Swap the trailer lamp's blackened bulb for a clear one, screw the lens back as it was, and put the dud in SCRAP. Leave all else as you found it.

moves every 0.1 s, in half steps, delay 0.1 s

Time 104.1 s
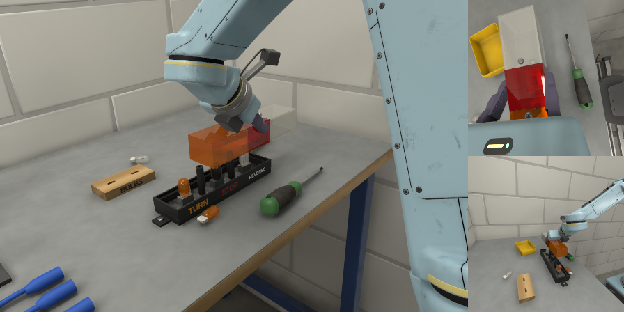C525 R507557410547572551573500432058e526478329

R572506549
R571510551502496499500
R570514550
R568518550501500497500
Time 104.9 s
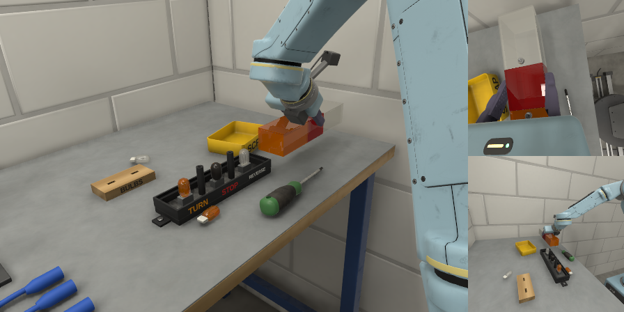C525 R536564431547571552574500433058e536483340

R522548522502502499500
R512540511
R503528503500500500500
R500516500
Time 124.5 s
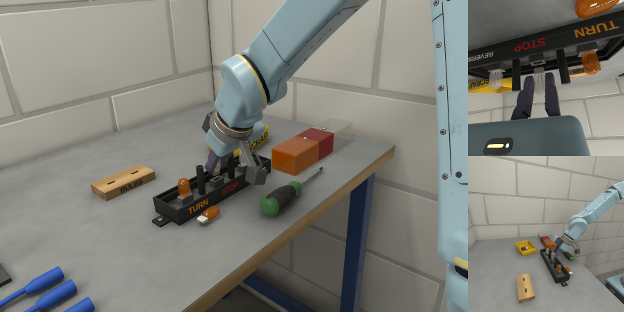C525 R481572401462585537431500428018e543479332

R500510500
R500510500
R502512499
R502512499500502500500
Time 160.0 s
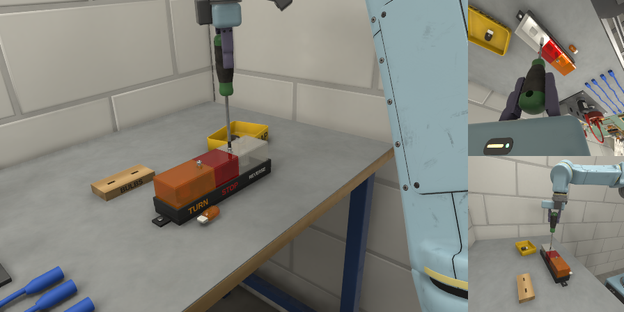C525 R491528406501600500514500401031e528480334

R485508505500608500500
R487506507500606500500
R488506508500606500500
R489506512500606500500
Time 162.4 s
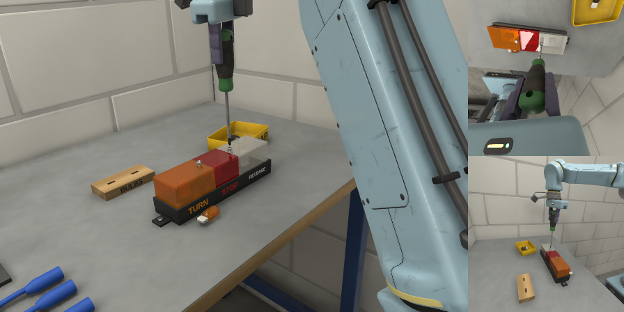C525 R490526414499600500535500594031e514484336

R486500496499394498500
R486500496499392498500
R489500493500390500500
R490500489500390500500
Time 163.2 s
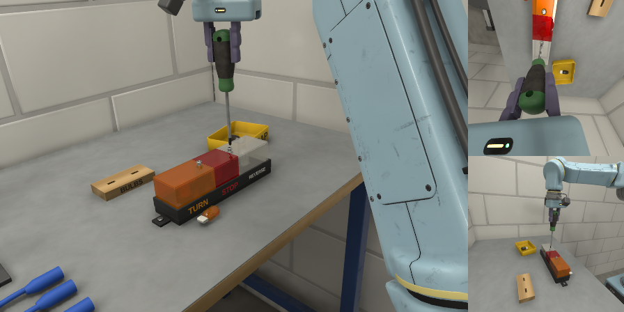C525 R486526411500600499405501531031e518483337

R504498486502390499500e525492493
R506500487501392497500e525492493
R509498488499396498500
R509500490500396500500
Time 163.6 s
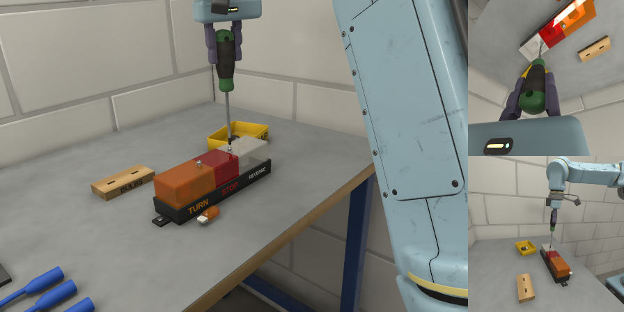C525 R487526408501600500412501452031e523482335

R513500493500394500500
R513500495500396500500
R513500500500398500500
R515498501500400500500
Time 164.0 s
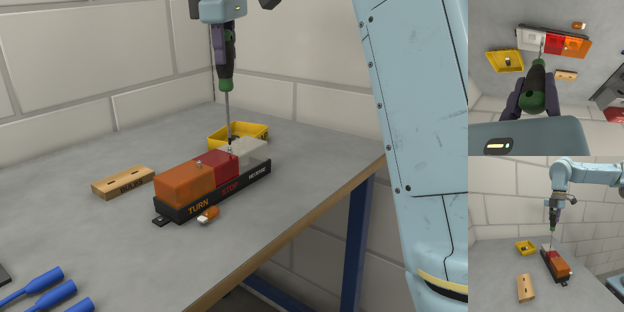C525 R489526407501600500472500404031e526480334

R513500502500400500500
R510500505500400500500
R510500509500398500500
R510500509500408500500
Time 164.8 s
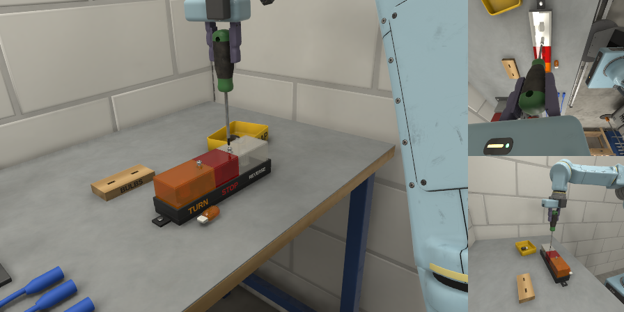C525 R493526409500600501586500450031e533481337

hold
R500500500
hold
hold
R500504500500502500500
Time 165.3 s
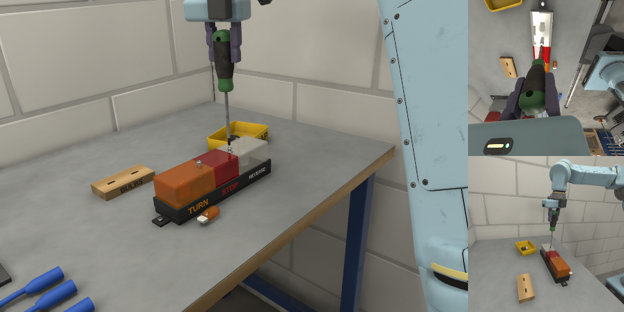C525 R493526409500600501588500452031e533482337

R501508497500504500500
R501510497500504500500
R499510498500508500500
R499508496500526500500
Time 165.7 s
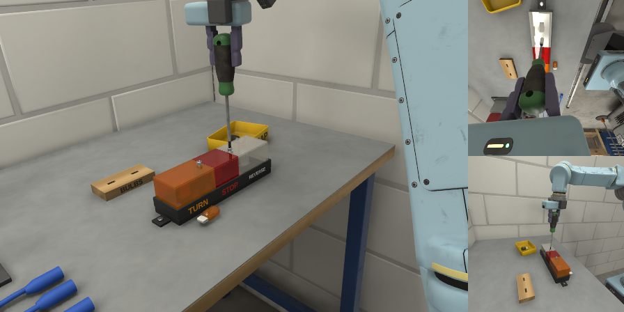C525 R493528409500600501586500450031e534481337

R496506495500548500500
R494508494500574500500
R491508493500592500500
R489508493500600500500
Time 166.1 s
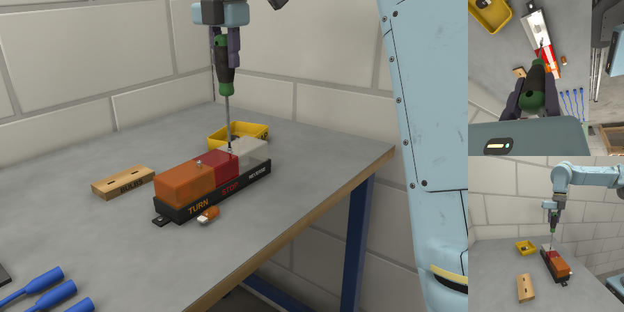C525 R492528407500600501558501418031e532481335

R486508496500602500500
R485506499500602500500
R485508501500604500500
R487508505500604500500
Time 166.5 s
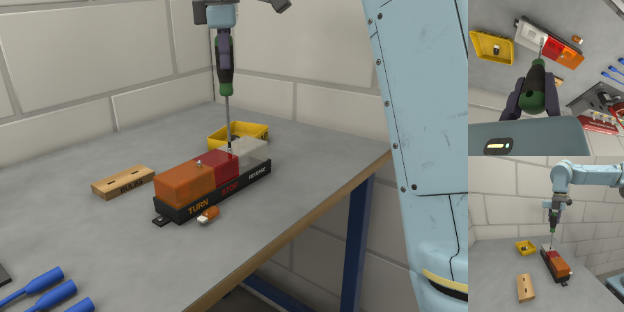C525 R490528406501600500486500401031e528480333

R487508507500604500500
R488508508500606500500
R489508512500608500500
R492508513499606498500
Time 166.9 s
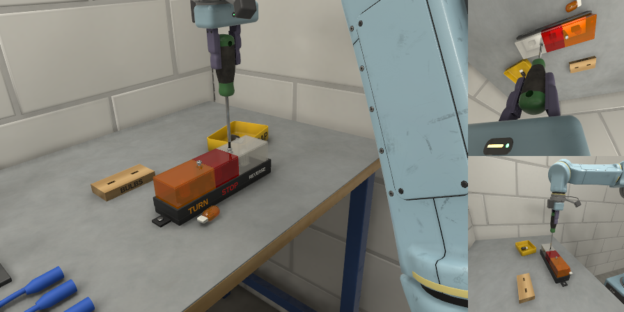C525 R487528407500600500420500440031e524481334

R495508515499608498500e486508513
R497508516500610500500
R502508518500610500500
R503508516499610498500
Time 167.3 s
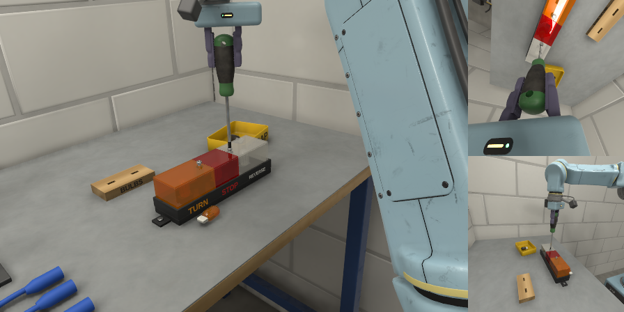C525 R486528410500600499401500517031e520482336

R505508515499610498500
R509508514499612498500
R513508512499612498500
R514508510499612498500
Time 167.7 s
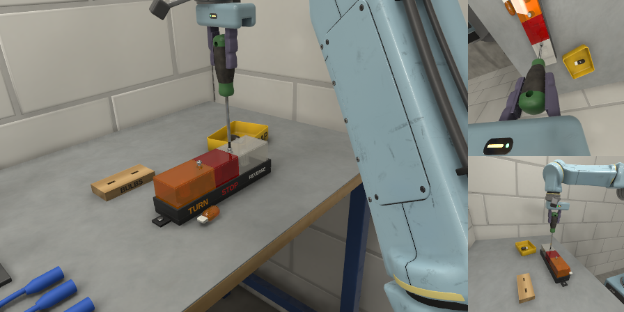C525 R487528413499600499445500584031e517484337

R515508507497610499500
R516508503499612498500
R515508499499602498500
R510508499499582498500
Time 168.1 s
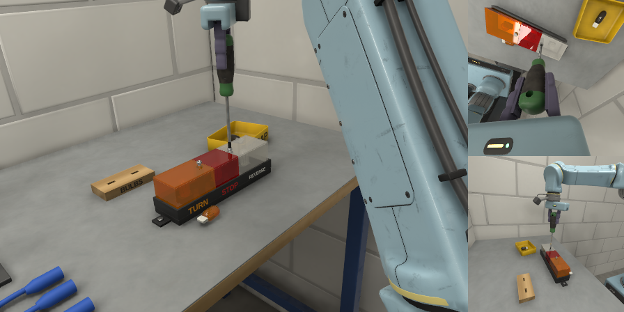C525 R490528414498600500523500597031e514484336

R508504499497558499500
R504494499499528498500
R500488500499500498500
R496488501500470500500
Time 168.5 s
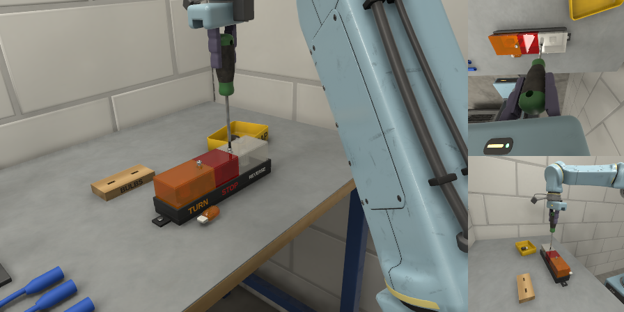C525 R491527414499600500554500584031e513484335

R492496503500442500500
R490498501500416500500
R487500500500402500500
R486500496500394500500
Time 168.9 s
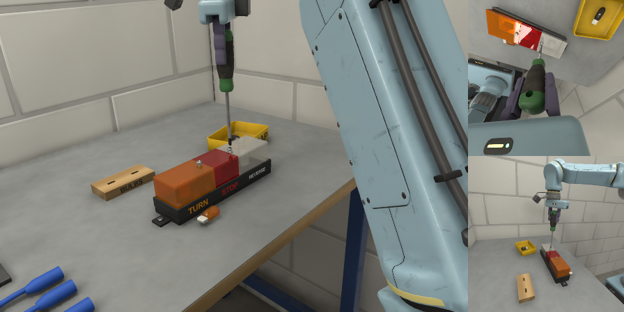C525 R490526414499600500508500600031e514484336

R485500495499392498500e515500507
R487498492499390498500e517500505
R490500491500390500500
R491500486500388500500
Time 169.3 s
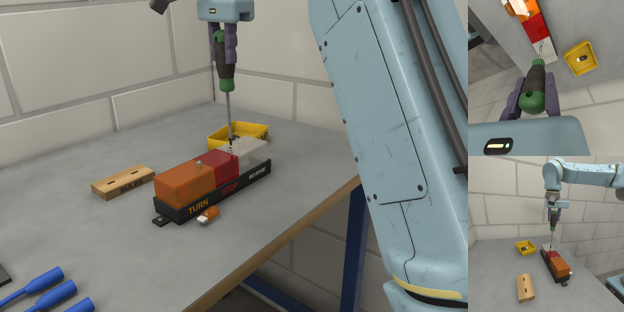C525 R487526413500600499433501574031e516484338

R495500485500390500500
R497500484500392500500
R501498485500390500500
R504498486500390500500
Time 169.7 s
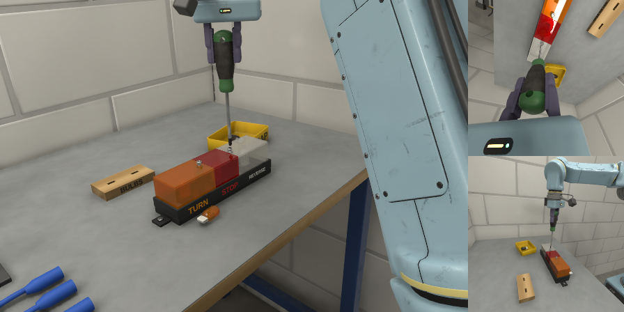C525 R486526410500600499400500501031e519483336

R507500489499394498500
R509500488502392499500
R511500490502394499500
R514498493500394500500
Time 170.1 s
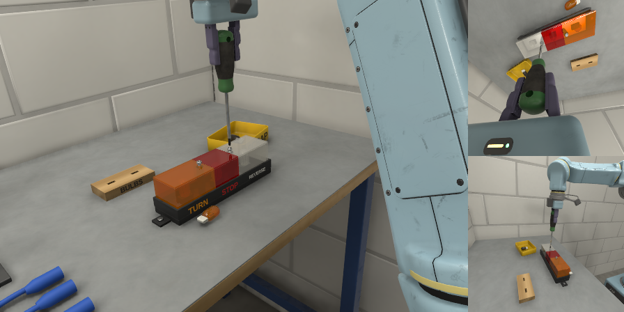C525 R487526407501600500430501429031e523481334

R514500497499396498500
R514500497500398500500e524498502
R513500500500398500500
R514500504500398500500
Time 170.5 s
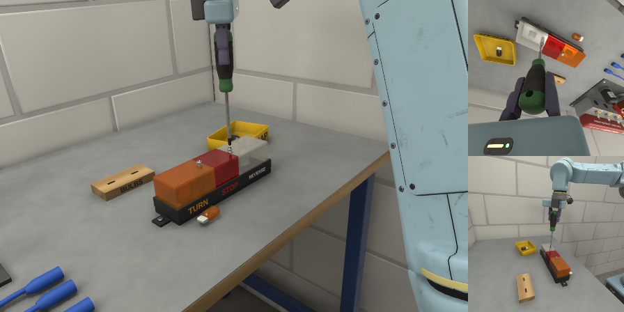C525 R490526406501600500500500400031e527480334

R511500507500400500500
R512500509500400500500
R510500509500406500500
R507498508500426500500
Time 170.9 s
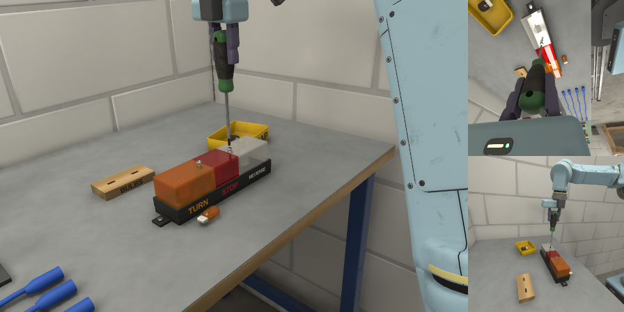C525 R493526408501600501568500427031e531481335

R502498506500448500500
hold
R500500500500494500500
hold
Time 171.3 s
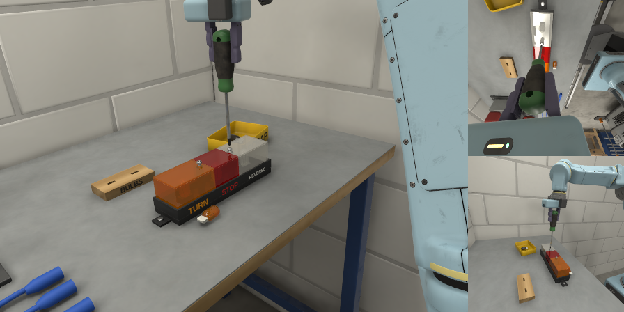C525 R493526409500600501588501452031e533481336

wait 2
R499504498
R499506498500502500500
R500510500500504500500
R500510500500508500500
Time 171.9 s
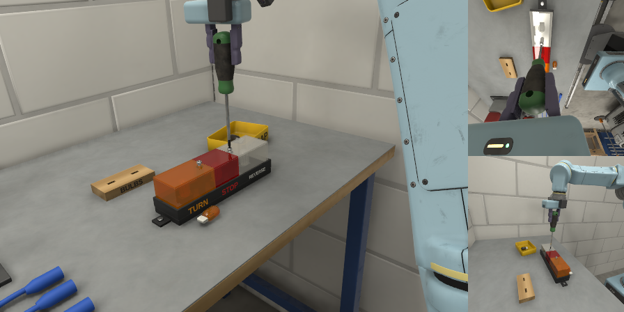C525 R493527409500600501587500451031e533481336

R499508496500528500500
R495506493500550500500
R493506492500574500500
R491506493500590500500
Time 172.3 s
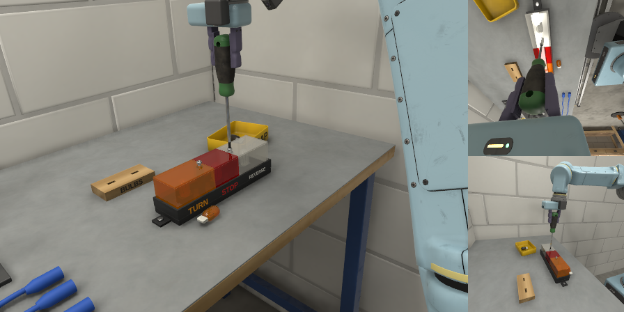C525 R493528408500600501575501434031e532480335

R489506493500600500500
R488506496500602500500e487500500
R487506498500604500500
R485506501500602500500
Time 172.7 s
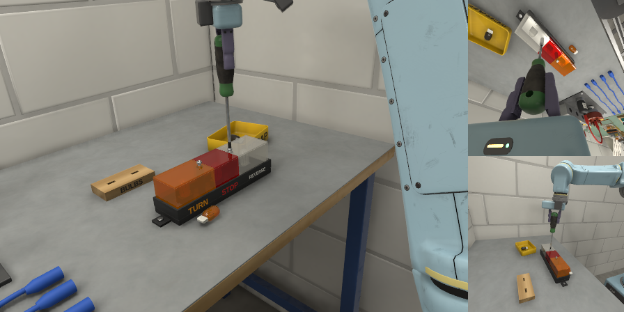C525 R491528406501600501515501401031e529480333

R486506503500602500500
R487506507500602500500
R488506508500606500500
R489506512500606500500
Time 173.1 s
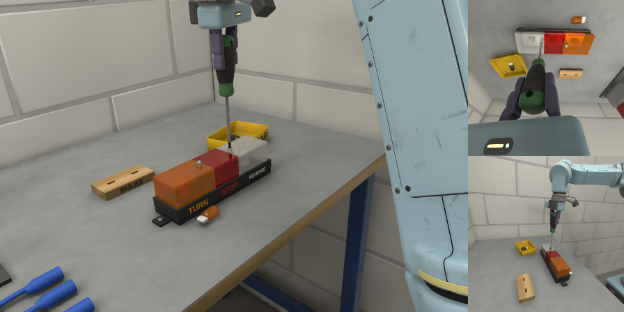C525 R488528406501600500442500418031e525480334

R492506513500604500500
R495506515500608500500
R497506516500610500500
R502506516500612500500
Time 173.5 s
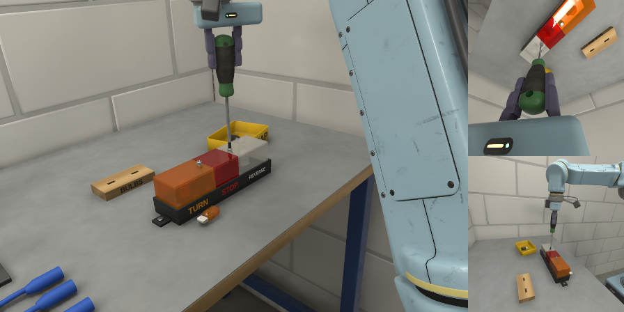C525 R486528409500600499401500483031e521482335

R503506516499612498500
R505506515499612498500
R509506514499612498500
R513506512499612498500e493504505
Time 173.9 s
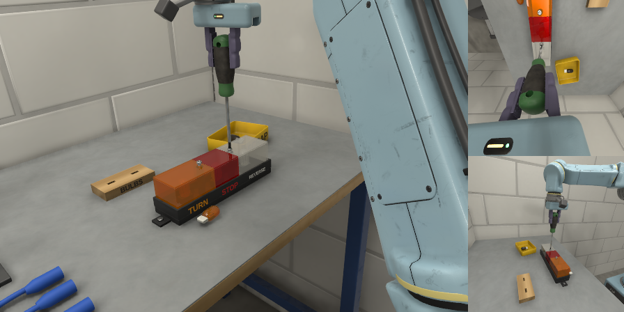C525 R486528412499600499420500561031e517483336

R514506510499612498500
R517506507498610501500
R516506503497610499500
R515506501497606499500
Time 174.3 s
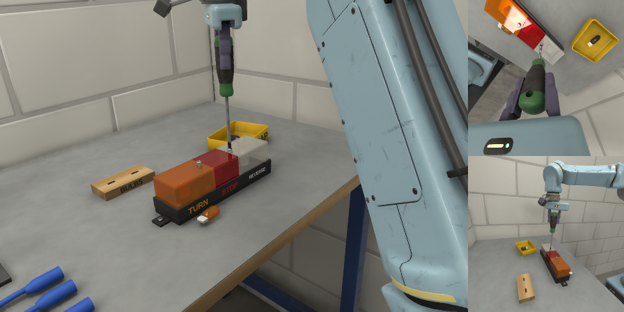C525 R489528414498600500491500600031e515484336

R512506498499586498500
R509502497499560498500
R504494499499530498500
R500486500499502498500
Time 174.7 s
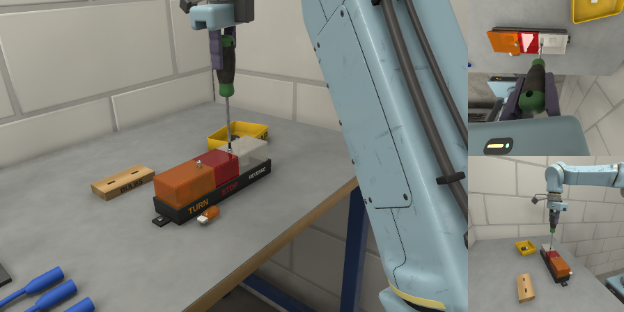C525 R491528414499600501552500586031e513483334

R498486501499472498500
R492496503500446500500
R490500501500420500500
R487498498500402500500
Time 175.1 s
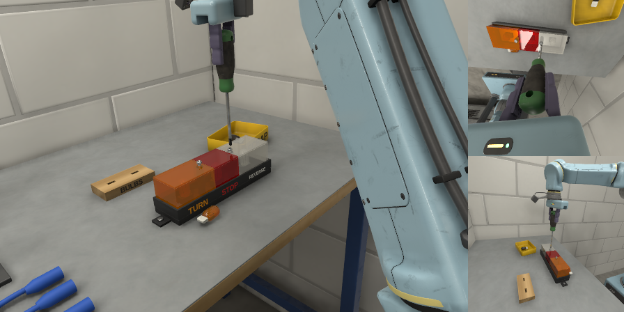C525 R491526414499600500536500593031e514484335

R485500499499394498500
R486500496499394498500
R487500492500390500500
R490500489500388500500
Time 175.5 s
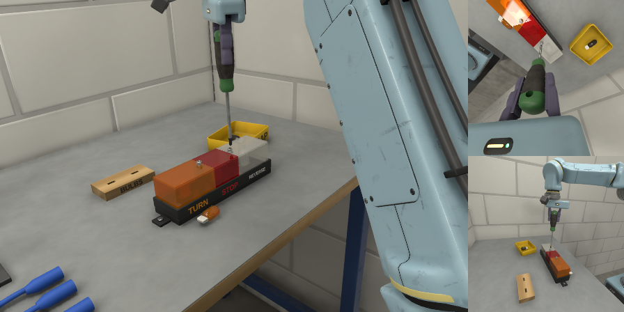C525 R488526414500600499461501592031e515484337

R493500486499388498500
R495500485499390498500
R497498486500392500500
R499498485500392500500e524494496
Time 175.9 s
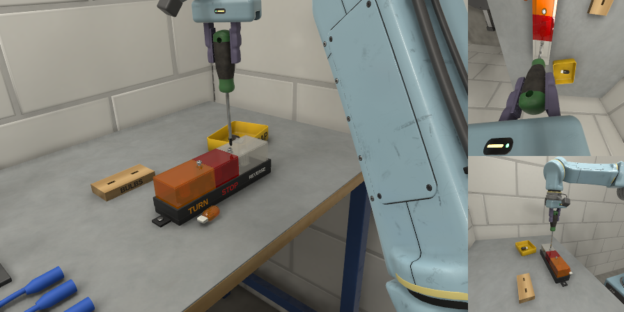C525 R486526411501600499405501532031e518483336

R504500486499390498500
R508500487500390500500
R509500488500396500500
R511500490500396500500
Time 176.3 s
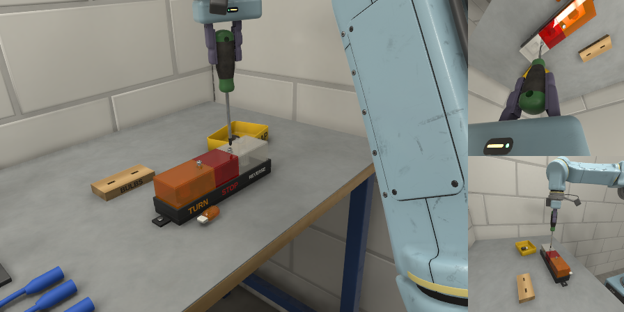C525 R486526408501600499412501453031e523482335

R511500494500396500500
R513500495500396500500
R514498497500398500500
R513498502500400500500
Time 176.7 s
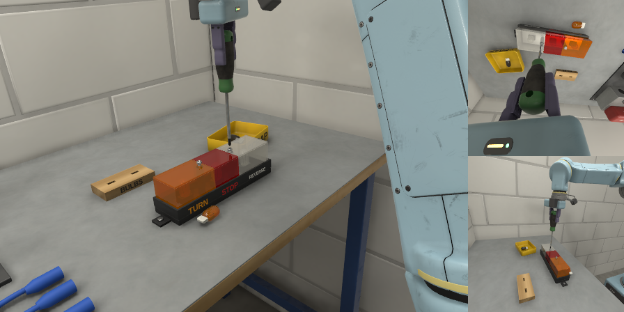C525 R489526406501600500471500404031e527480334

R512500504500402500500
R512500504500400500500
R511500507500398500500
R510500509500404500500e520506514
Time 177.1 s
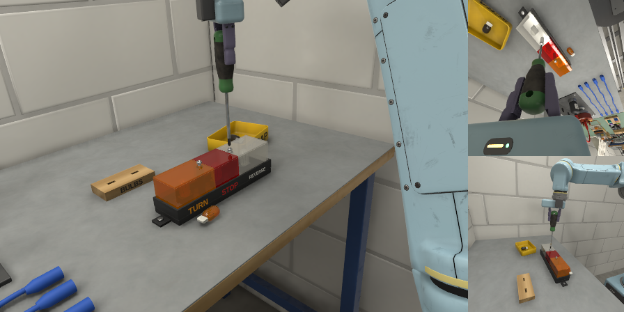C525 R492526407501600500544500410031e530480334

R506500511500424500500e517506513
R505500507500446500500e510504509
R501500502500472500500
hold
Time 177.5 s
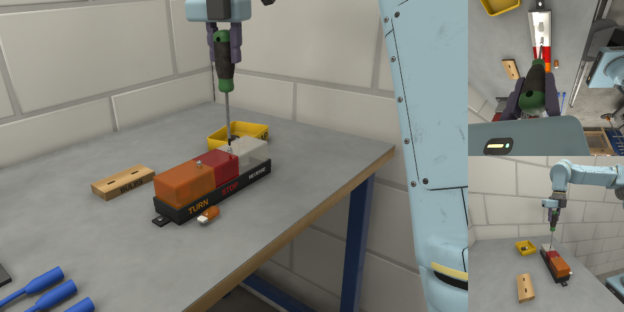C525 R493526409500600501586500449031e533481337

hold
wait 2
R500502500500502500500
R500508500500504500500
R500512500500504500500
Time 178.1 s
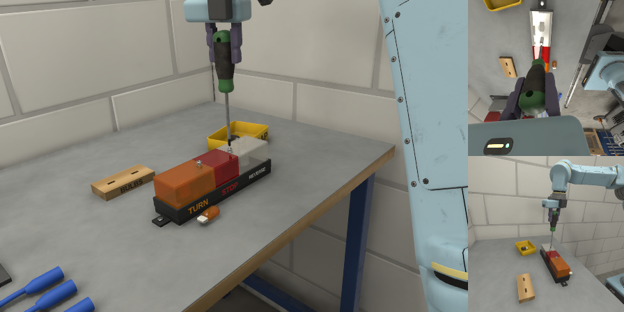C525 R493527409500600501588500452031e533481337

R500510500500508500500
R499506496500528500500
R496506495500550500500
R493506492500574500500
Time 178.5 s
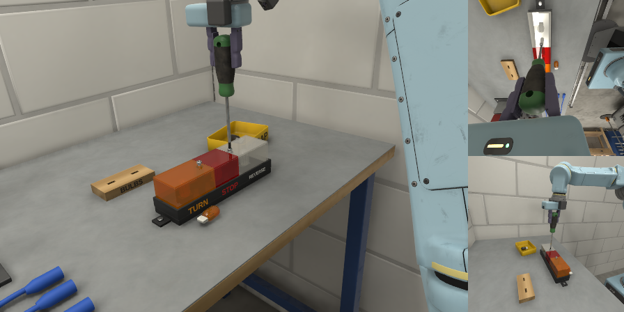C525 R493528408500600501582500443031e533481336

R491506493500592500500
R489506493500600500500
R488506496500602500500
R487506498500600500500
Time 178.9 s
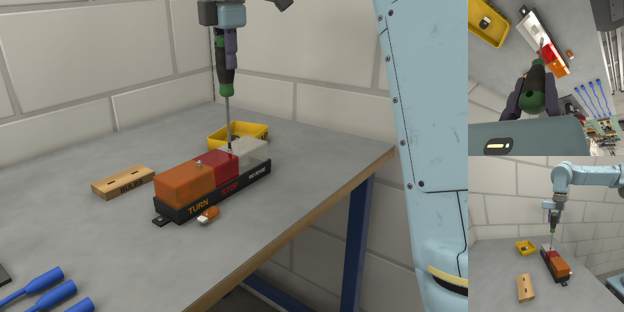C525 R492528406500600501532500405031e530480334

R485506501500600500500
R486506503499602498500
R487506507499604498500
R488506508500606500500
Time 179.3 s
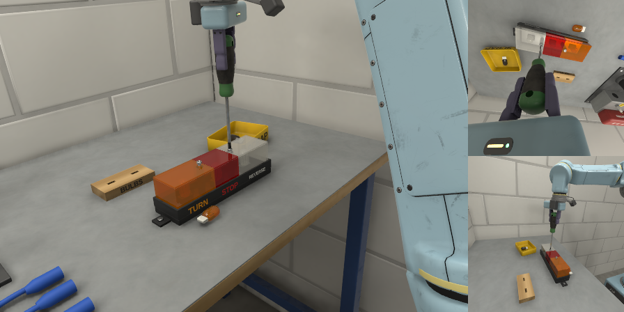C525 R489528406501600500460500409031e526480333

R491506512500606500500e486508509
R491506512499606498500e485508512
R495506515499608498500e482508510
R497506516499610498500
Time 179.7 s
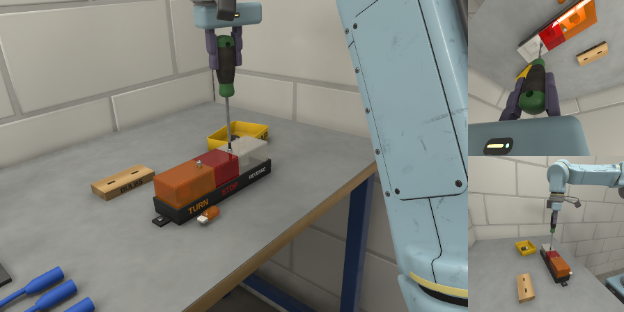C525 R486528408500600499407500464031e522481335

R502506516500612500500
R503506516499612498500
R505506515499612498500
R509506514499612498500
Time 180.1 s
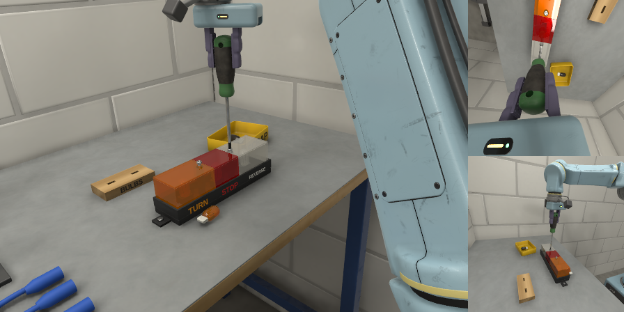C525 R486528411499600499410500543031e518483336

R512506511499610498500
R514506510497612499500
R515506507497612499500
R516506503499610498500
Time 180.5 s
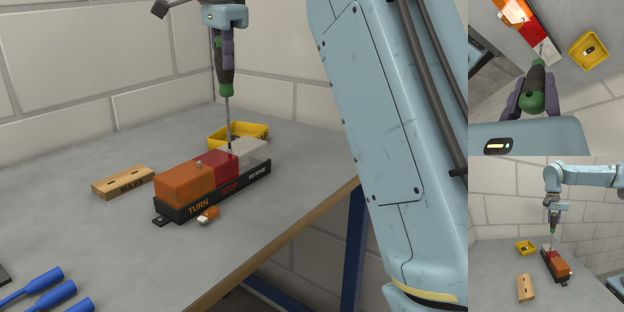C525 R488528414499600499471500596031e515484337

R515506499499604498500
R512506498497584499500
R508502499497562499500
R504494499499530498500
